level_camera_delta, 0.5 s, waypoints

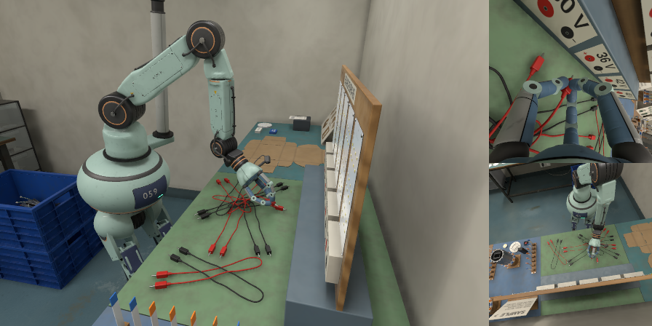R 85 491 807, 64 61 -47, -27 -39 -88, 4, tips 0 -12 145, 4 3 143, -10 9 146. Base. Camera 556, 0 40 92, 100 1 0

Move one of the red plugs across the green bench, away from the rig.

R443476468496542497512t500520487i479488482m528481477 B500500500
